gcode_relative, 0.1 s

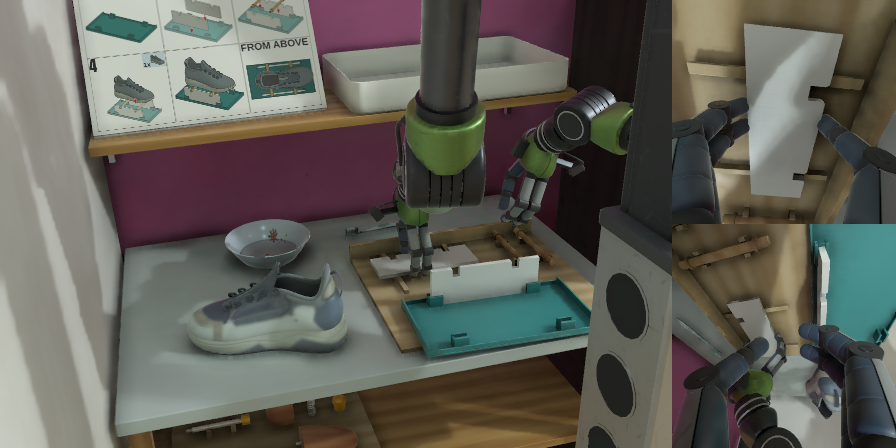R 453 -41 920, 18 34 -92, -98 15 -14, 30, tips 0 -24 145, 12 23 147, -12 23 147. L 560 105 790, -1 0 -100, 100 0 -1, 64, tips 0 41 145, 12 -40 147, -12 -40 147. Base. Camera -628 509 1458, 89 -19 -42, -23 -97 -5

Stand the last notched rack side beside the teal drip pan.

T1 G91 G1 X0.0 Y0.0 Z0.0 A0.0 B0.0 C0.0 S29.8
T2 G91 G1 X0.0 Y0.0 Z0.0 A0.0 B0.0 C0.0 S49.0
